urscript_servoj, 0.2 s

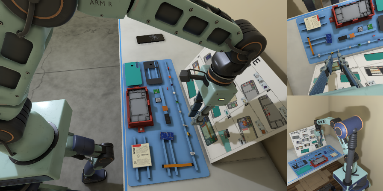R joints -3 35 -3 82 2 71 0, 553 13 100, -13 0 -99, 0 100 0, 21. Torso joints 306. Camera 369 -263 578, 4 63 -78, 99 -11 -3
servoj([-0.0583, 0.6047, -0.0542, 1.4320, 0.0383, 1.2384, -0.0035])
rq_move(217)
set_torso([0.306])

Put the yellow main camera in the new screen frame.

servoj([-0.0360, 0.7142, -0.0566, 1.3751, 0.0361, 1.2457, -0.0250])
